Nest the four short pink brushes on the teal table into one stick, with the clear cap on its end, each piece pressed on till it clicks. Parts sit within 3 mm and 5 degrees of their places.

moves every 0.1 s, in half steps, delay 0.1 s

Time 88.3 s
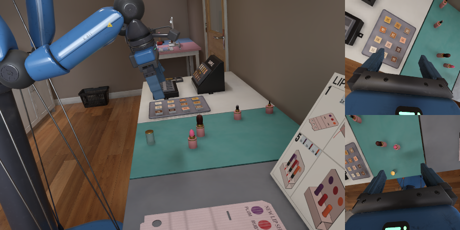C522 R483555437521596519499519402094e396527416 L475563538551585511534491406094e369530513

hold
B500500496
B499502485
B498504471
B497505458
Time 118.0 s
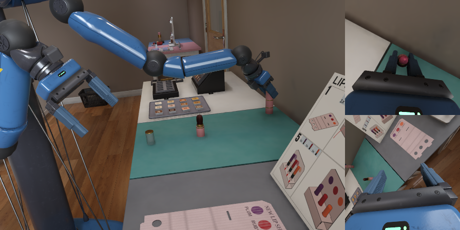C522 R453553385562578492449532420094e374571409 L589594514558578524538500408028e476550503

L502514500499500504500
L502498500500500500500
L502484500
L500474500
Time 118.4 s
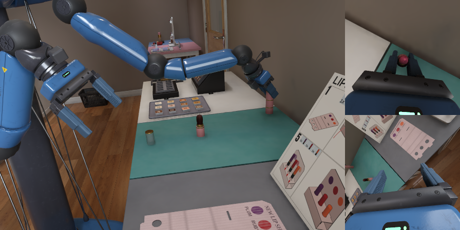C522 R455554385561579492449531420094e374572408 L589594514558578524538500408028e475551503

L498476500
hold
L500496500
hold
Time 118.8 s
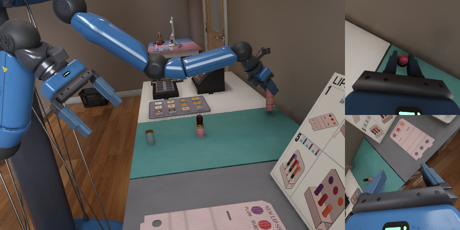C522 R454554385561579492449531420094e374571408 L589590514558578524538500408028e475551503

hold
hold
hold
L498506500
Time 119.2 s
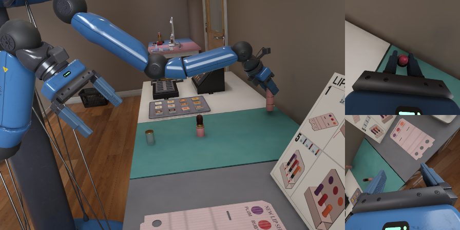C522 R454554385561579492449531420094e374571408 L589591514558578524538500408028e475551503

L498514500
L500518500
L500516500500500500527
L500508500
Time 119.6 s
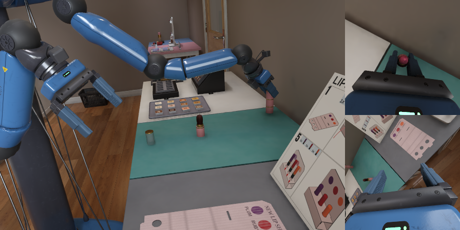C522 R454554385561579492449531420094e374571408 L589594514558578524538500408028e475551503

hold
hold
hold
hold
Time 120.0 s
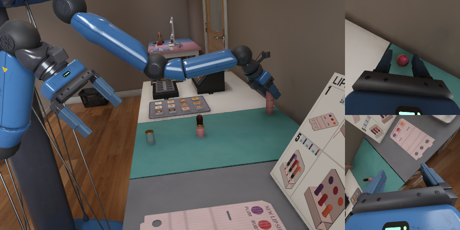C522 R454554385561579492449531420094e374571408 L589594514558578524538500408055e475551503

hold
hold
L481492493500502500500
L457484482
L433480471500502500500
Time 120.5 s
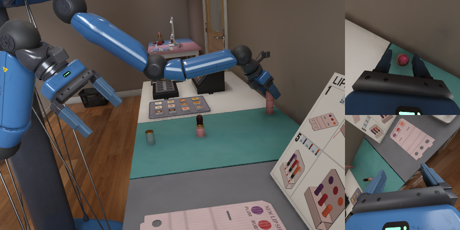C522 R454554385561579492449531420094e374571408 L586593512558578524537500407055e471555502

L416476463500504500500
L405476457500506500500
L403478455500508500500
L402484453500510500500
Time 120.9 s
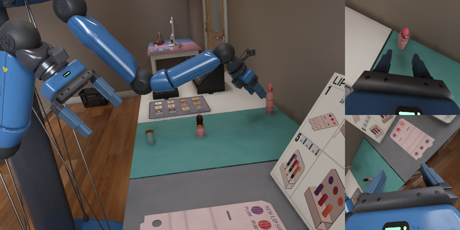C522 R454554385561579492449531420094e374571408 L567588504559578521534500406055e455568500

L404488453500510502500
L402490453500508502500
L402492451500510500500
L402498451500510500500
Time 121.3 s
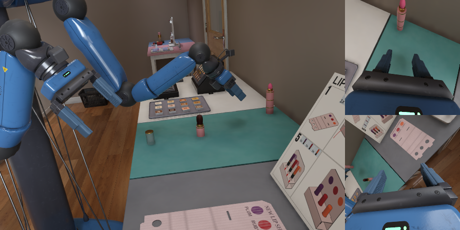C522 R454554385561579492449531420094e374571408 L546585493561578517527500404055e438576498

L402502453500510502500
L402508453498510502500
L404514451498510500500
L404514453500510500500
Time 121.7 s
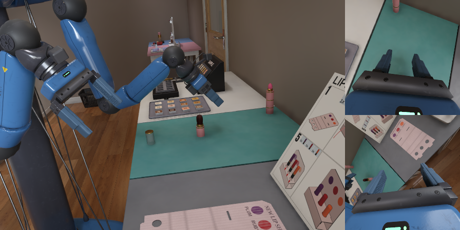C522 R454554385561579492449531420094e374571408 L524586483561578512519500402055e420581500

L411512456500508500500
L430512465500506502500
L452510476500504502500
L476504487
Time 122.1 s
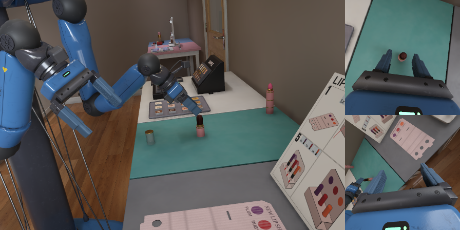C522 R454554385561579492449531420094e374571408 L506589475562578509514500401055e409582504

L493502497500502500500
hold
hold
hold
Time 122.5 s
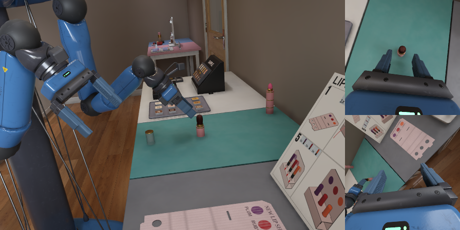C522 R454554385561579492449531420094e374571408 L505589474562578508513500401055e408582505

hold
hold
L508516501
L516534502
L523550503
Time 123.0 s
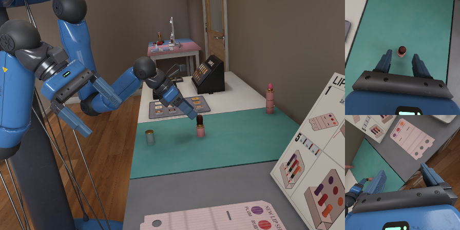C522 R454554385561579492449531420094e374571408 L506593474562578508513500401055e408582505

L527560504
L525556505
L520546501
L514532502
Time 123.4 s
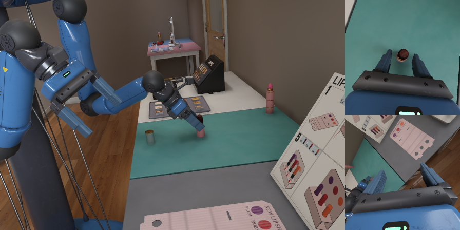C522 R454554385561579492449531420094e374571408 L512605474562578508513500401055e408582505

L510522503
L504512501
hold
hold
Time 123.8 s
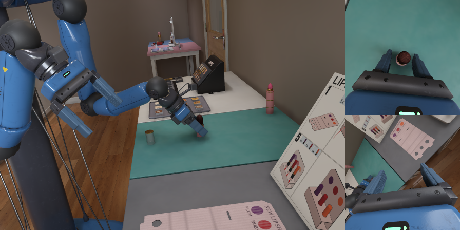C522 R454554385561579492449531420094e374571408 L513608475562578508513500401055e408582505

L500500498498500500460
L500500498498500500460
L500498500500500500460
hold
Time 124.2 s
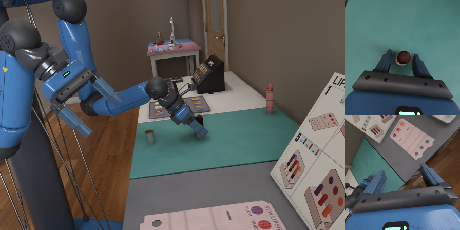C522 R454554385561579492449531420094e374571408 L513608475562578508513500401053e408582505

L500500500500500500460
L500500500500500500461
hold
hold
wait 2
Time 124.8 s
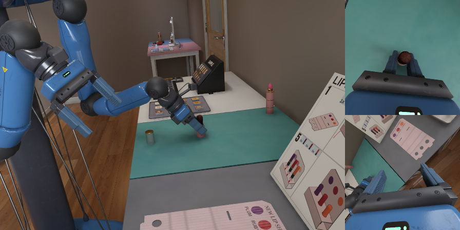C522 R454554385561579492449531420094e374571408 L513608475562578508513500401029e408582505

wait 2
L507480505500498500500
L518462510500496500500
L541450520500492500500
L563446533500490500500
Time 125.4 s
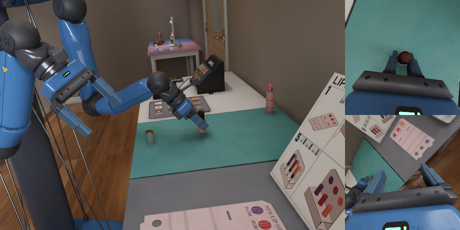C522 R454554385561579492449531420094e374571408 L518601477562578510516500401029e413582502

L576448540500488500500
L583454543502486500500
L585454544502486500500
L583454545500488500500
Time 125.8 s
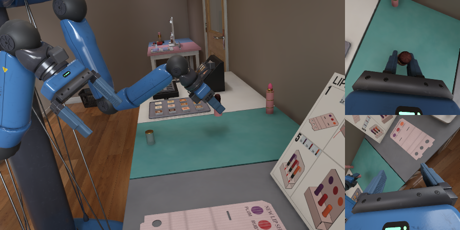C522 R454554385561579492449531420094e374571408 L536591486560578516526500403029e431578498

L583456545500488500500
L583456545500486500500
L583454543500486498500
L583454543500488498500
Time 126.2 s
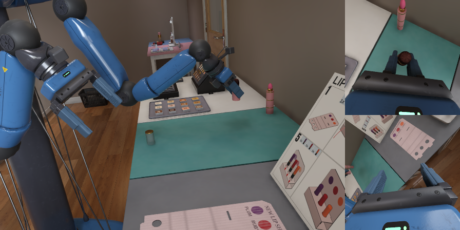C522 R454554385561579492449531420094e374571408 L555581496558578522535500406029e450570497

L581456543500488500500
L574460540500488500500
L557468530502492498500
L539478521502494498500
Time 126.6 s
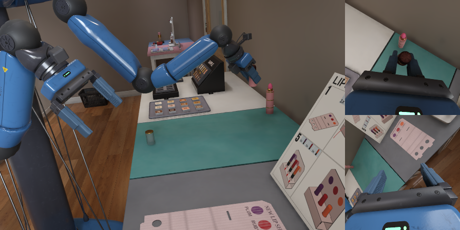C522 R454554385561579492449531420094e374571408 L571573505556578527543500410029e466560498

L520488509
hold
hold
hold
